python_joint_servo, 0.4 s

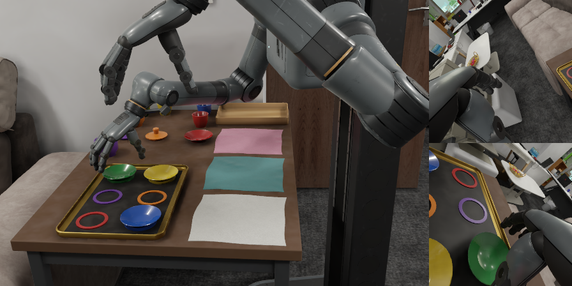R joints 13 20 -36 107 14 -65 10, 546 -55 50, 7 -2 -100, 83 55 5, 96, tips 17 -19 118, 30 112 120, 6 113 122, -19 113 118. L joints -11 67 47 132 78 -97 21, 416 443 388, 0 0 -100, -100 0 0, 96, tips 17 13 122, 29 -106 123, 6 -107 125, -18 -107 121. Torso joints 659. Base. Camera 377 1150 584, -7 -92 -38, -99 9 -4
right.servo_j([0.222, 0.352, -0.626, 1.860, 0.249, -1.128, 0.180])
right.gripper.move(0.096)
right.move_thumb(0.017, -0.019, 0.118)
right.move_index(0.030, 0.112, 0.120)
right.move_middle(0.006, 0.113, 0.122)
right.move_ring(-0.019, 0.113, 0.118)
left.servo_j([-0.200, 1.161, 0.813, 2.299, 1.362, -1.686, 0.370])
left.gripper.move(0.096)
left.move_thumb(0.017, 0.013, 0.122)
left.move_index(0.029, -0.106, 0.123)
left.move_middle(0.006, -0.107, 0.125)
left.move_ring(-0.018, -0.107, 0.121)
torso.move(0.659)
base.move(0.000, 0.000, 0.000)

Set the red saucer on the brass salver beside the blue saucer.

right.servo_j([0.038, 0.494, -0.550, 2.110, 0.309, -1.156, 0.128])
right.move_thumb(0.017, -0.020, 0.119)
right.move_ring(-0.018, 0.113, 0.118)
